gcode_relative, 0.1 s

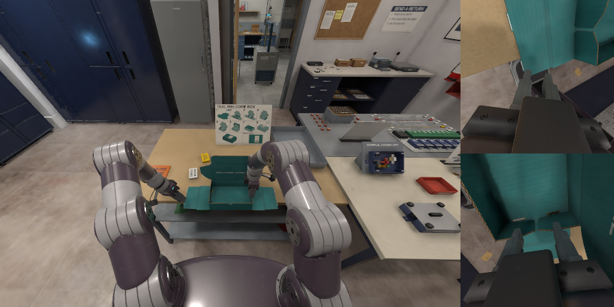R 481 -107 935, 1 0 -100, 100 -2 1, 53. L 431 259 922, -3 -49 -87, -34 -82 47, 22. Base. Camera 21 2 1647, 72 1 -69, 1 -100 0

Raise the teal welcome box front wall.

T1 G91 G1 X0.1 Y0.4 Z0.0 A0.0 B0.0 C0.0 S51.5
T2 G91 G1 X1.0 Y12.7 Z-12.9 A-2.0 B1.7 C5.9 S5.6
